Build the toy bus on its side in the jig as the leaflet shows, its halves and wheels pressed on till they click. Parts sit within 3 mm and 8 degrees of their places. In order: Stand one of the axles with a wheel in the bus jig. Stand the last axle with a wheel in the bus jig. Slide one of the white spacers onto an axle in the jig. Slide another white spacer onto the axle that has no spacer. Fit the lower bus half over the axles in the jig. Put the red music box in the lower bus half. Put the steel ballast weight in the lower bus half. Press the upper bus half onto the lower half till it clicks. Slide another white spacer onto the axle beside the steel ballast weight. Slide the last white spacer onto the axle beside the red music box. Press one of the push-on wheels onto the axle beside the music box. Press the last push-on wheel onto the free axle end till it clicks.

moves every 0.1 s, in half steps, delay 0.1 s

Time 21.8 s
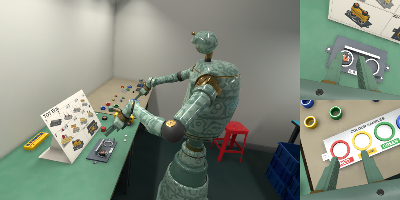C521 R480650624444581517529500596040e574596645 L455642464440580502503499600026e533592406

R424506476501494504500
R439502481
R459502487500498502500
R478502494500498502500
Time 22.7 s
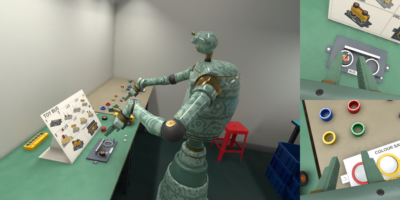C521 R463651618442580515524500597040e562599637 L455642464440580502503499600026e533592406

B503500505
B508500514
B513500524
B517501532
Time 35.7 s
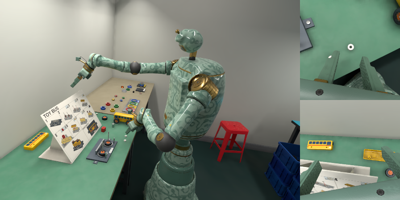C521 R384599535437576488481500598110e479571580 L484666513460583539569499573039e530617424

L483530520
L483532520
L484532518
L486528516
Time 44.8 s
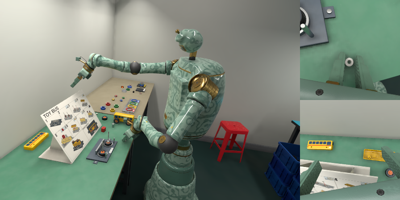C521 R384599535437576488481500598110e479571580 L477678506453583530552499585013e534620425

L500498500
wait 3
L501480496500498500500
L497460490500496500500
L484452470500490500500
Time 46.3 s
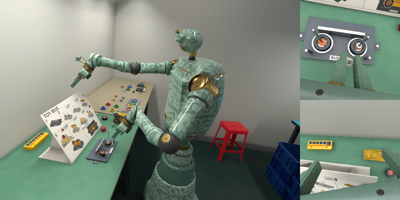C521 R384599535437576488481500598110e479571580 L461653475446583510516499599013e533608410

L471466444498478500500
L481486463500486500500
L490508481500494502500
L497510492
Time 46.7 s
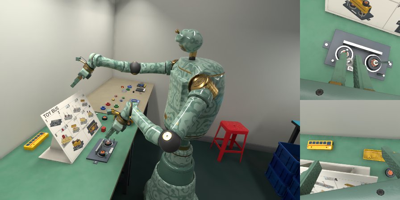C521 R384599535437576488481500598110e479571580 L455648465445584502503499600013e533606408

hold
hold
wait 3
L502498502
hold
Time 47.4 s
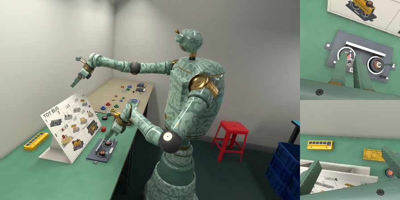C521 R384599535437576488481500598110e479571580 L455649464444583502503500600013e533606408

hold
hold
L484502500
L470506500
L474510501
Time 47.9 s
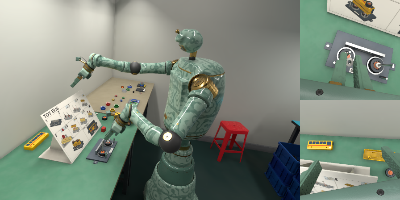C521 R384599535436576488481500598110e479571580 L453650465445583502503500600013e531606410

L484512502
L494512499500498500500
L500516500
L502526500
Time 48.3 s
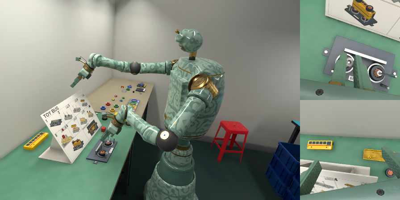C521 R384599535437576488481500598110e479571580 L449653465445583501502499600013e530607411

L500536500
L500544500
L502548500
L502548500
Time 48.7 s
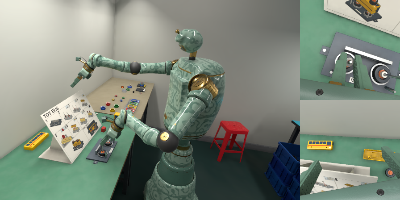C521 R384599535437576488481500598110e479571580 L449661465445583501502499600013e532610413

L502544500
L500532500
L502522500
L502512500
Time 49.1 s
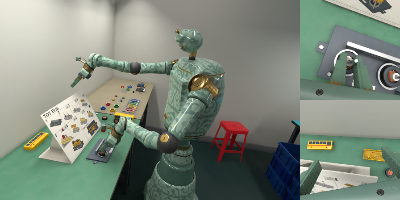C521 R384599535437576488481500598110e479571580 L449670465445583502502499600013e532612415

hold
hold
hold
L500500500500500500514
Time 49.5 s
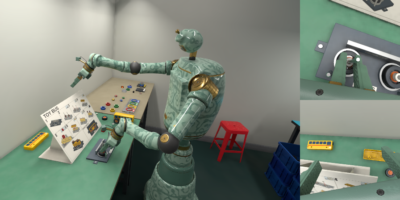C521 R384599535437576488481500598110e479571580 L449671465445583501502499600013e533612415

hold
hold
L502498500
L502486500
L502468500
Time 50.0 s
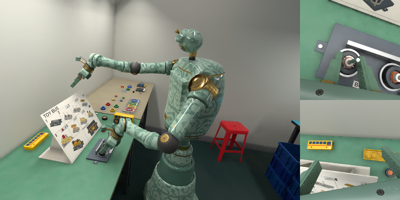C521 R384599535437576488481500598110e479571580 L450671465445583501502499600027e532612415

L504446497500500500513
L507426493500498498500
L509412491500494498525e496480481
L514406488500492498500
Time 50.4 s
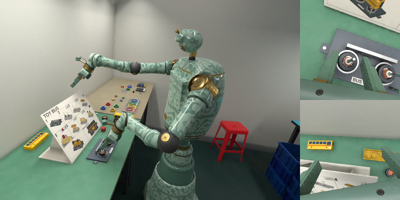C521 R384599535437576488481500598110e479571580 L450657463445584501501499600054e532608411

L517406478500494498517
L519410462500494498500
L529420449500494498506
L544434441498494498500
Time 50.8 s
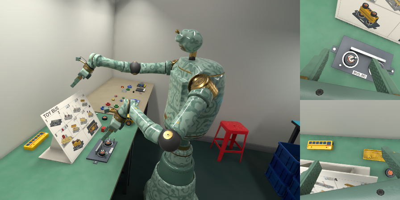C521 R384599535437576488481500598110e479571580 L455638457446584499496499600080e533600403

L555446436
L563452436500498500500
L562460440
L556466445500498498500
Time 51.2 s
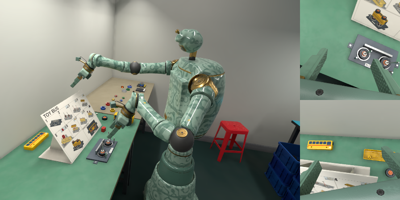C521 R384599535437576488481500598110e479571580 L467626443446584497494499600080e546589390

L538476455
L515490466
L501496478
L499498490
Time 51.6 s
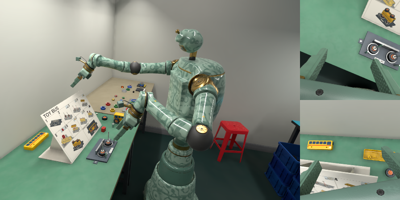C521 R384599535437576488481500598110e479571580 L473622434446584497493499600080e554583385

hold
L502500500
hold
B500500498
B502498493
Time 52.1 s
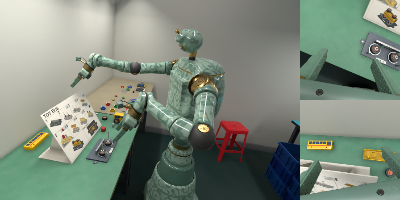C521 R384599535437576488481500598110e479571580 L473622434447585497493499600080e554582385

B504496486
B505494478
B507492470
B509490463
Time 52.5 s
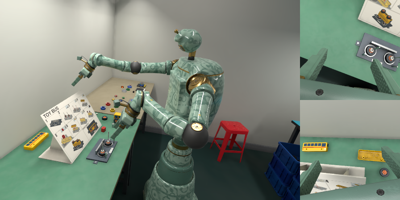C521 R383599546436576491487500599110e481571588 L466622441447585500498499600080e543582389

B510488456
B512486450
B513484444
B514483439
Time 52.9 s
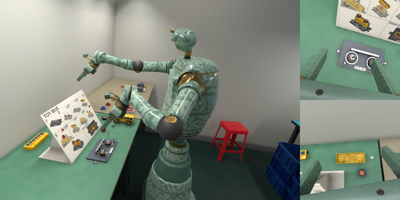C521 R384599579435576500501500600110e487571608 L451622463447585507513499599080e517582402

B515482434
B516480430
B516479426
B517478423
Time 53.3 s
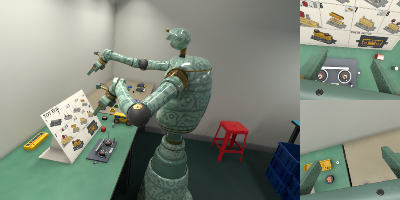C521 R393599626437576514522500598110e500571633 L434622498450585518533499594080e486582425

B518477421
B518477420
B518477419
B518478420
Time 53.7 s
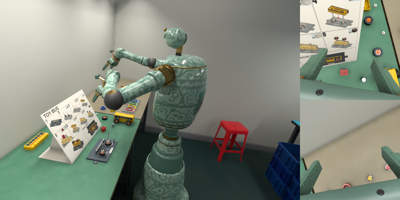C521 R416599678442576529545500589110e522571658 L425622543456585530555499583080e456582460

B518478420
L502498499 B517478421
B517478424
B517479427
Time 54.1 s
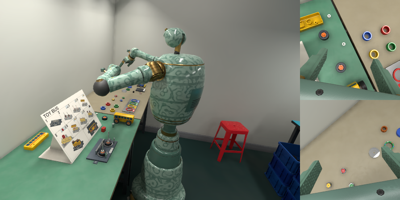C521 R451599721451576542566500575110e549571676 L426622589465585540574499567080e437582501

B516480430
B515482434
B513483440
B512485446
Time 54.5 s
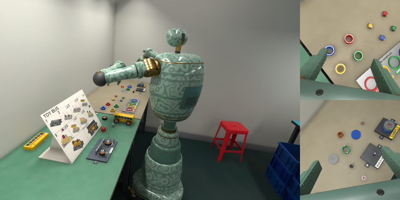C521 R489599752461576552580500560110e574571686 L437622628474585546587499550080e429582537

B512486451
B510488457
B508490464
B507492471
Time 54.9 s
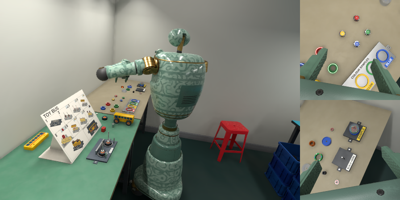C521 R518600767469576557588500548110e592572690 L449622652481585550593499537080e427582562

B505495479
B503497486
hold
hold
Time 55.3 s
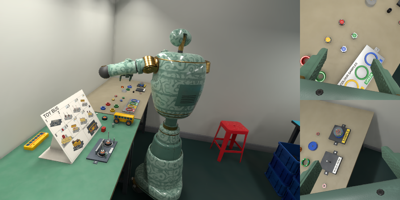C521 R531599772472576558591500542110e598571691 L455622661484585551595499531080e428582571

hold
hold
hold
L486504486500488500500
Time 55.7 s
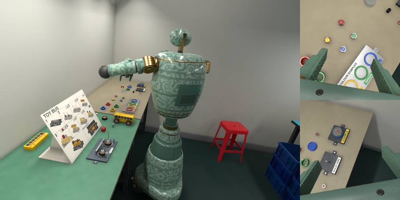C521 R530599772472576558591500542110e598571691 L454622661484585551595499532080e428582570

L469510470498476499500
L454516458498464499500
L442524447498452499500
L434526439499446497500
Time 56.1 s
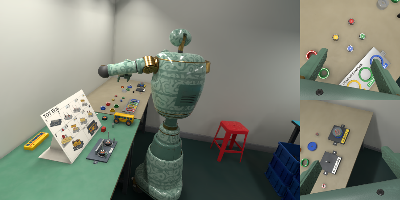C521 R530599772472576558591500542110e598571691 L446625654473585545586499552080e427579564

L432526434497444497500
L430526431496442499500
L432526432496442499500
L432526432498444499500
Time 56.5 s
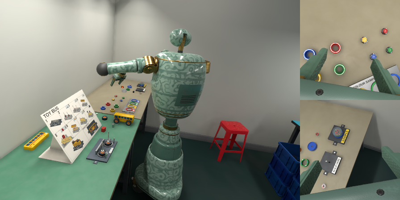C521 R530599772472576558591500542110e598571691 L431631639459587528556499583080e427573556

L432528432498442499500
L435528431499442497500
L435526431499444497500
L436526434499444497500
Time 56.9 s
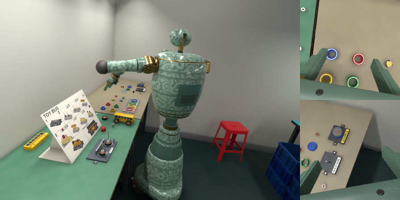C521 R530599772472576558591500542110e598571691 L416637624452587507514500599080e427569551

L437526432500442496500
L437526432499442497500
L439526433499442497500
L440526433501444498500
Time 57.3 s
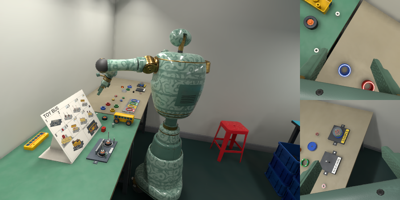C521 R530599772472576558591500542110e598571691 L402643609456589486470501595080e427567550

L440526433501444498500
L440526435501444498500
L442526436503444499500
L442526436503442499500
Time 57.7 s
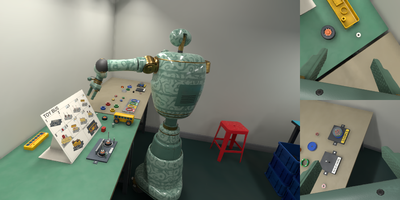C521 R530599772472576558591500542110e598571691 L388650594468589469432501573080e427568550

L442524436503444499500
L441524438503444499500
L442526440503446499500
L452532447502456501500
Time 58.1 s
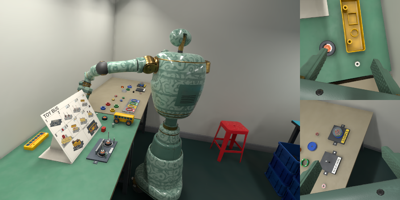C521 R530599772472576558591500542110e598571691 L375656580485590460407501537080e427576555

L464536456502468501500
L481534471500484500500
L493526484499496502500
L497514492
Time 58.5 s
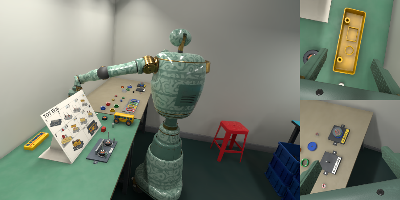C521 R530599772472576558591500542110e598571691 L368663572494591459401501516080e428583561

hold
hold
hold
L503510488500500500500
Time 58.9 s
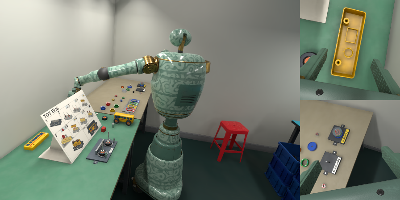C521 R530599772472576558591500542110e598571691 L368665571493591458401500517080e428584561

L501522475500498500500
L502530468
L501534470
L500534474
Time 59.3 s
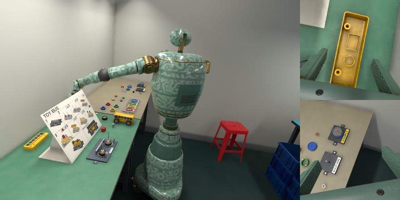C521 R530599772472576558591500542110e598571691 L368671565494591458401501516080e429586561

L498532482
L499526487
L499518491
L498510493499498502500
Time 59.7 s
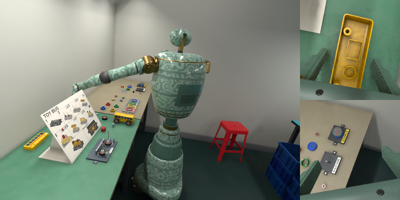C521 R530599772472576558591500542110e598571691 L368677562494591458401501516080e431591564

L499504497
L500500500500500500500
hold
hold
L500498500500500500469
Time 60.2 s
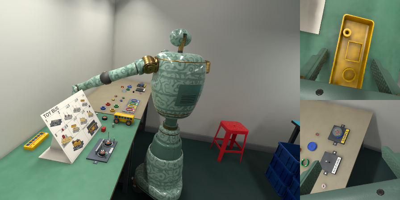C521 R530599772472576558591500542110e598571691 L368678562494591458401500515080e431592565

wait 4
L501500498500500500495
hold
hold
L500480500
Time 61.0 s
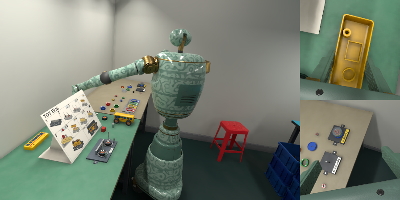C521 R530599772472576558591500542110e598571691 L368678561494591458401500515053e431592565

L503456499
L509432495500502500500
L516418493500504500500
L519408490501504498500
